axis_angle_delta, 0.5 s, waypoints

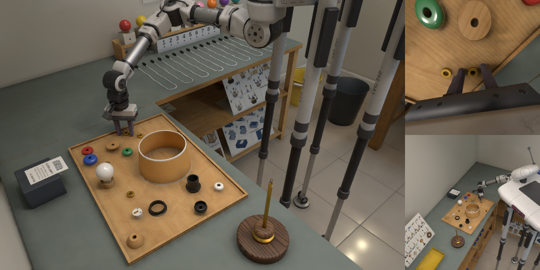R 759 2 20, 1 0 -100, 97 -23 1, 38. Base. Camera 580 1016 762, -10 -78 -61, -99 14 -3

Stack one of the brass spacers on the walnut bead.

position: 0.0 0.0 0.0; gripper: 1.9
base: 0.0 0.0 0.0
